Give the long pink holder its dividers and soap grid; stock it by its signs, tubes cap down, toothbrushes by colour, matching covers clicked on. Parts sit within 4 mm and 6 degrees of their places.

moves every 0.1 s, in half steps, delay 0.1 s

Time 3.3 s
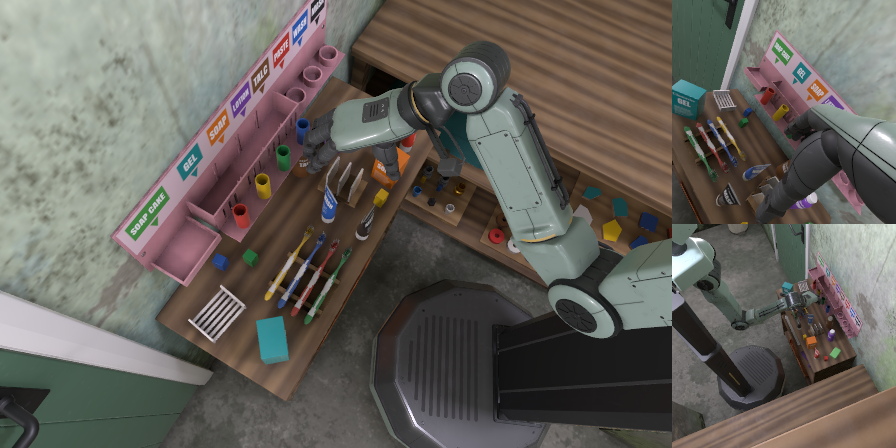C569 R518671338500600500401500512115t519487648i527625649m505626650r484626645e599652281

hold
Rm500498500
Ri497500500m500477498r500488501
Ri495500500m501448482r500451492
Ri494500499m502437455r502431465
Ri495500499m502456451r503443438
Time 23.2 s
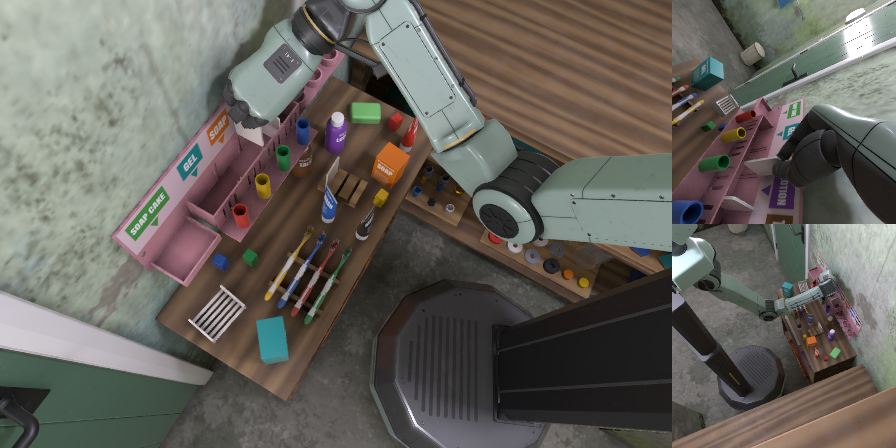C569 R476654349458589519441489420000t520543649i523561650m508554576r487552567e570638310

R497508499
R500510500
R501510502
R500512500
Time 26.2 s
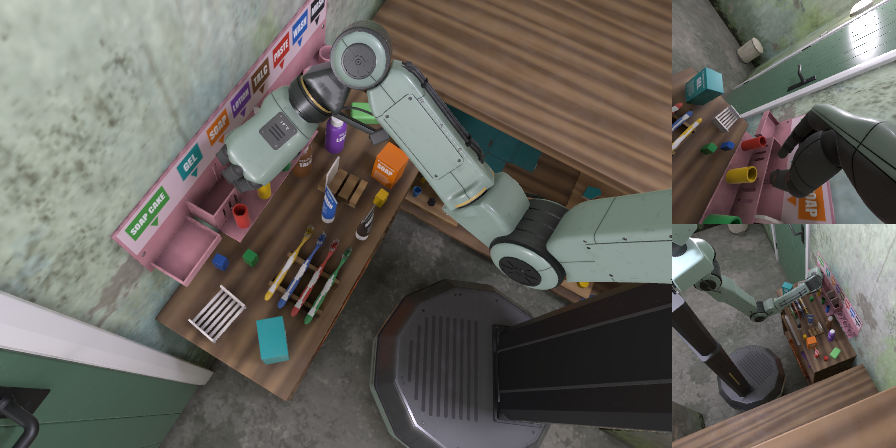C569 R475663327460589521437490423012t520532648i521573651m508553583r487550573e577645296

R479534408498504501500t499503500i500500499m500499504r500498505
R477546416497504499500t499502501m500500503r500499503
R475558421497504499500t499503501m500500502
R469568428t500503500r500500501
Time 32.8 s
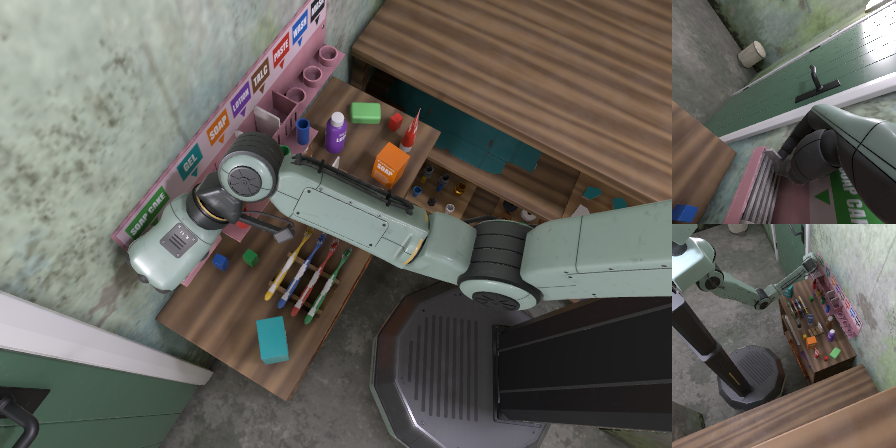C569 R444680297460590518441490420000t519547649i522568650m508554576r487551568e562641287

Rt500498500i499503500
Rt500496500i499505499
Rt500496500i499503500m500500501r500500501
Rt501496500m500500502r500498505
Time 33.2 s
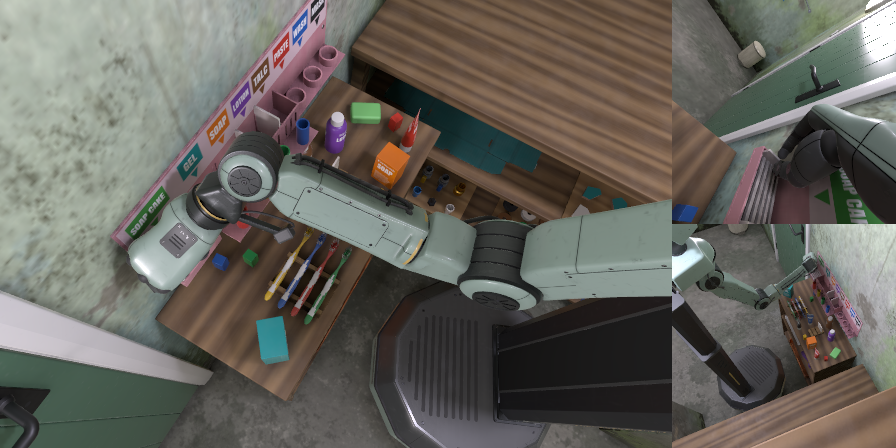C569 R444680297460590518441490420000t519544648i521571649m508554576r487551568e562641287

R500496500t500497500m500499508r500499506
R505478497m500499506r500499507
R514456498500502500500r500499506
R536444506495510498500m500498505r500499505
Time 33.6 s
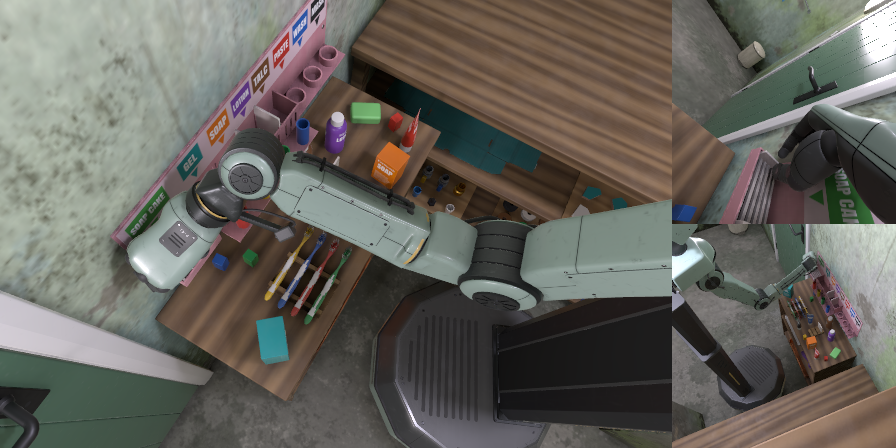C569 R445676297460590518441490420003t519540648i521572650m508552583r487550575e562641287

R558444515488518497500r500499503
R571456524482524495500m500499504
R574468532480528494500m500501502
R569484539480530494500
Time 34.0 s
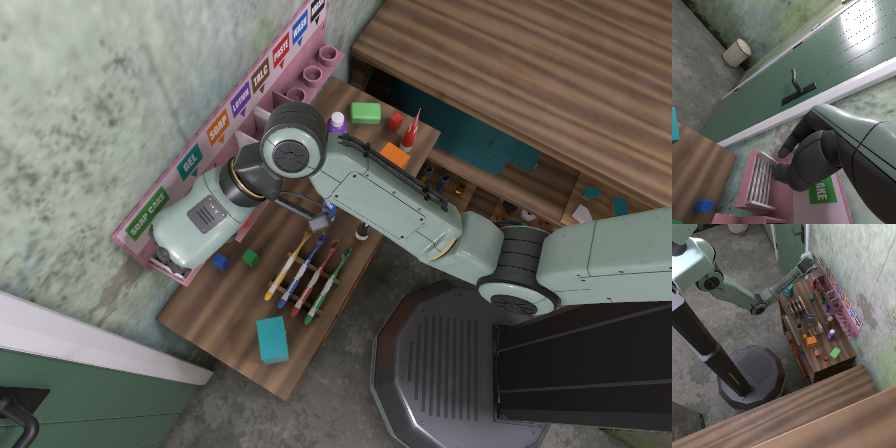C569 R460664302465593514428483433002t519540648i521572650m508551588r487548579e573645287

R562498544480530494500m499501501
R557510546480528494500m499501501
R553516548480528494500
R550518552480530494500
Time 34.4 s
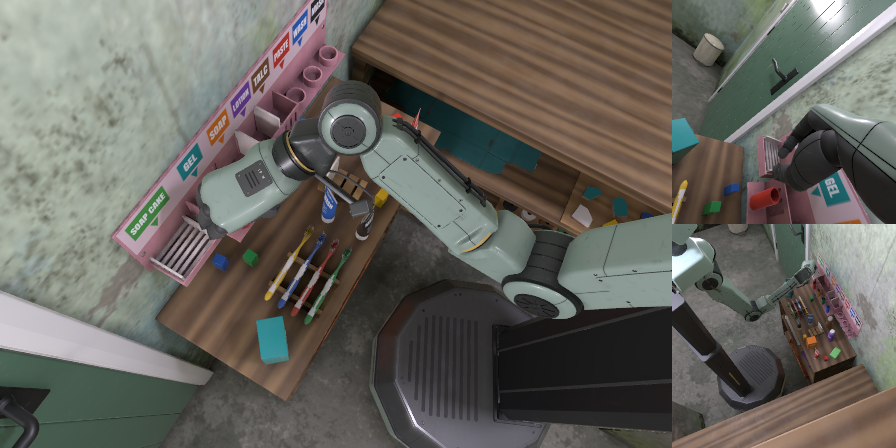C569 R472665310471595507416477451002t519540648i521572650m508552589r487548579e581648287

R548520551480530494500
R550522550480530494500
R550522550481530493500
R548522551481530493500
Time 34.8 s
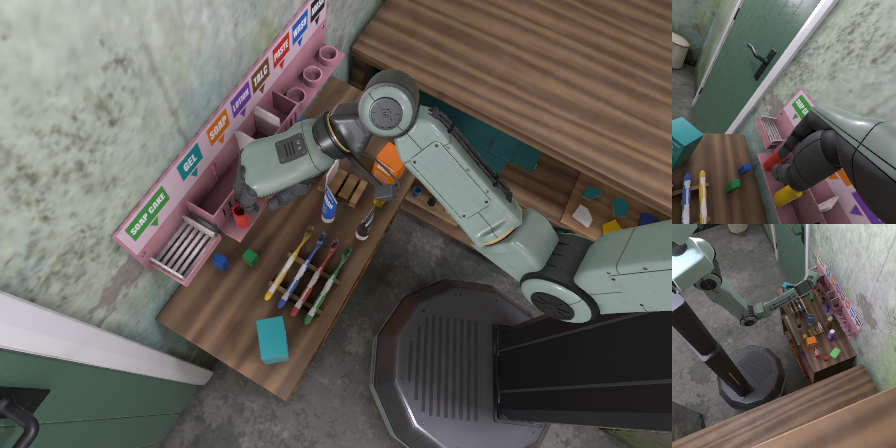C569 R483670321475597497406475476003t519540648i521572650m508552589r487548579e589650286

R548522551480528494500i500501500
R550522550480528494500
R550520552481530493500
R550522552481530493500
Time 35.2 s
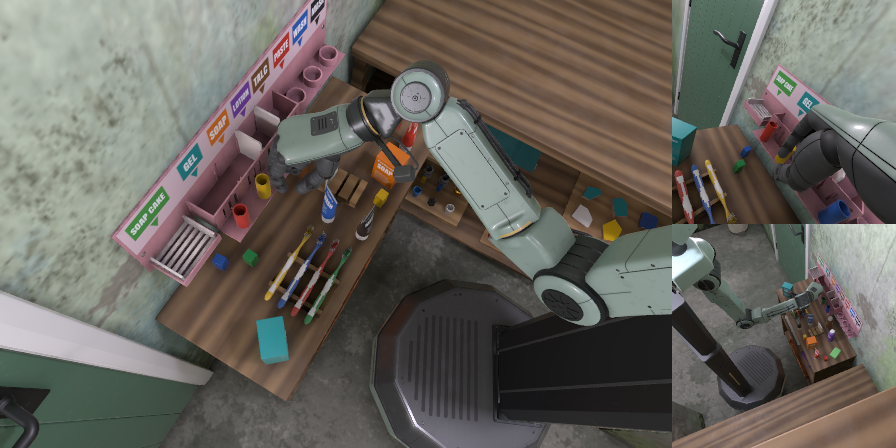C569 R494674332477596487403477501003t519540648i521572650m508552589r487548579e594651285

R550524550481530493500
R548526551481530493500
R547528553481528493500
R543534555480528494500
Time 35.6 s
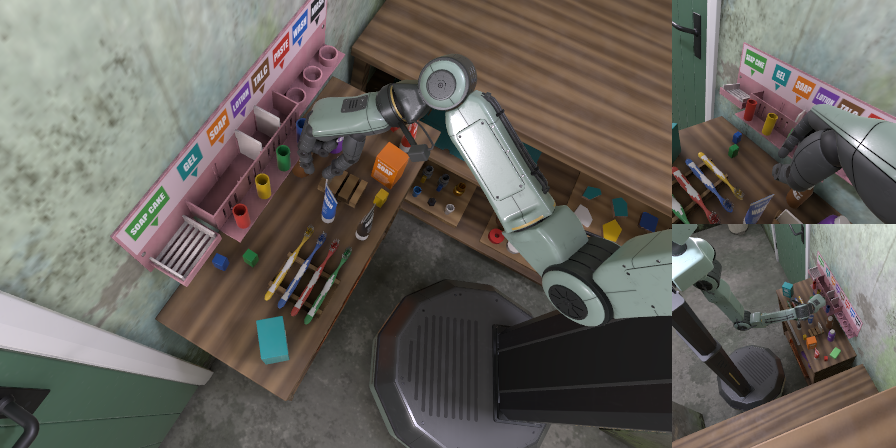C569 R505680343478595477405484527003t519540648i521572650m508552589r487548579e598651285

R538544557480530494500
R529558562481530493500
R522566562484528494500
R515560552487522495500
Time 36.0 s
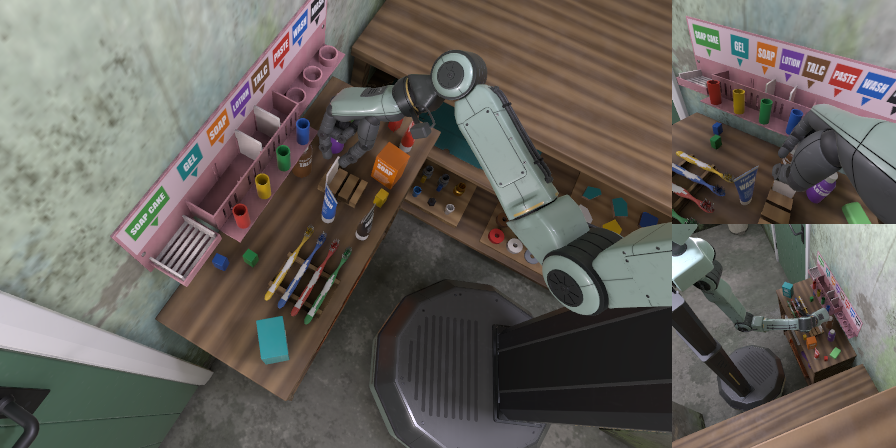C569 R514693358475591466414495551003t519540648i521572650m508552589r487548579e598651290

R510548540489516496500
R505530524495510498500
R501514513499506498500
hold
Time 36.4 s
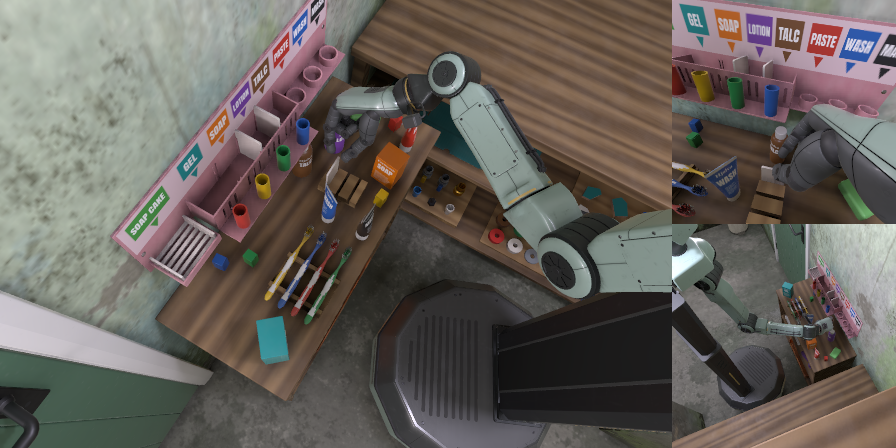C569 R515700364473589463419500558003t519540648i521572650m508552589r487548579e597650294

hold
hold
hold
R497524495
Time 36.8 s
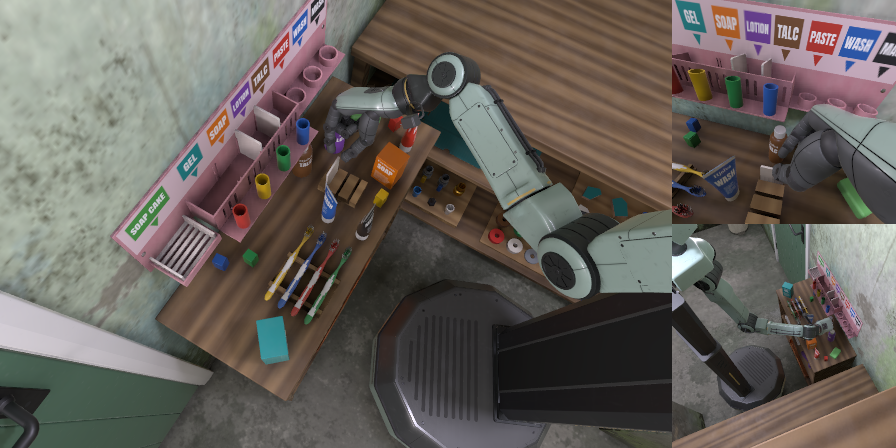C569 R515700364473589463419500559003t519540648i521572650m508552589r487548579e596650294

R494546492
R493548490
R495536494502500499500
R497524495
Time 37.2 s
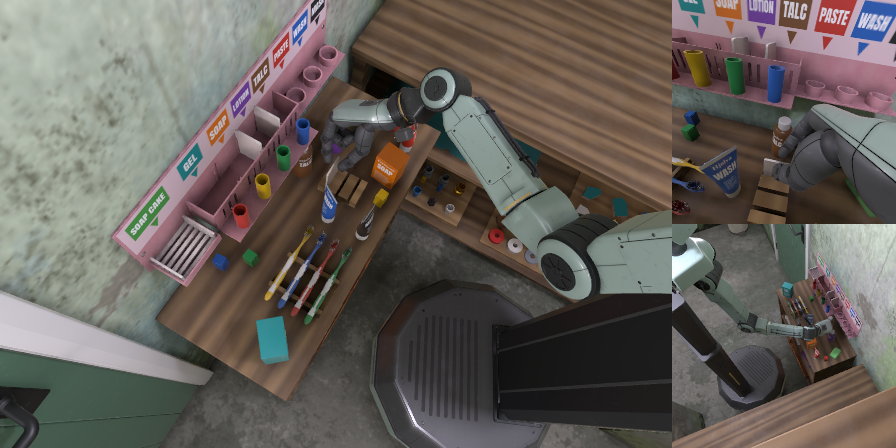C569 R514709362474589463419500559003t519540648i521572650m508552589r487548579e596650294

R498512496i500499500
R500506500t500503500i500496500
R498502501i500496500
R496500502t500503500i500495500
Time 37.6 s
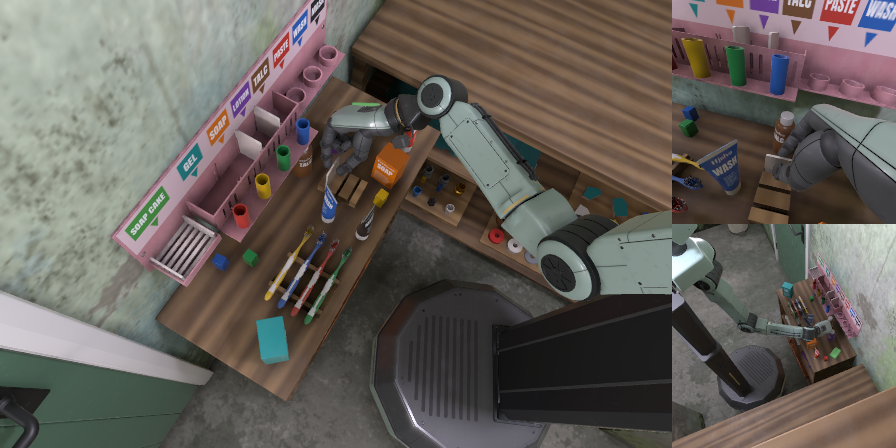C569 R514712362474590464419500559000t519542648i521570650m508552589r487548579e596650293

R496500502t500503500i500495500
Ri501495500
Rt500503501i501495500
Rt501500500i500498499
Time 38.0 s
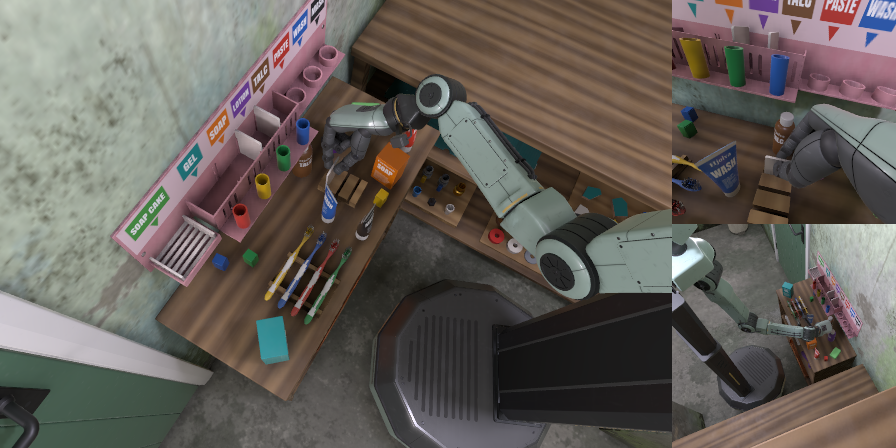C569 R513712362474590464419500559000t519544648i522565651m507552589r487548579e596650294

Rt501504499i501495498m500500499r500500499
R500498500t501508497i501492497m501500496r500500496
R500478500t501510497i502491497
R500454500t501510497i502490497m500500496r500500496
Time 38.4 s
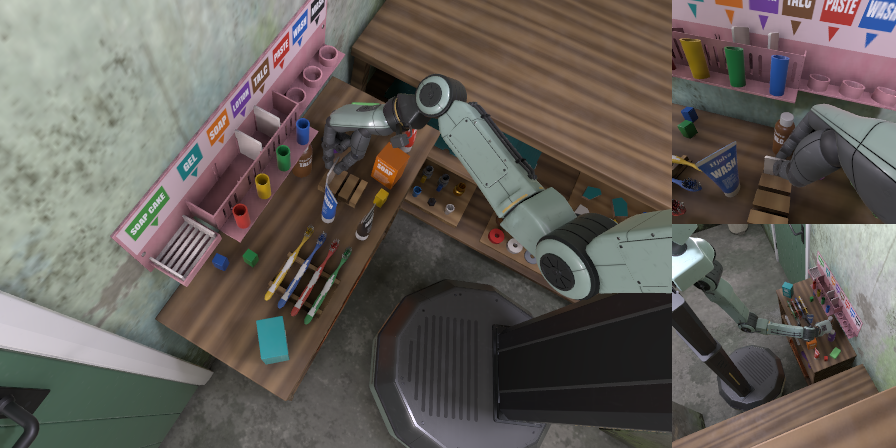C569 R513711362474590464419500559000t520545648i522564650m508552587r487548577e596650294

R502434499500502500500m500500496r500500497
R500424496499504503500m500500496r500500497
R497418484497510508500m500500496r500501497
R493416470495520513500
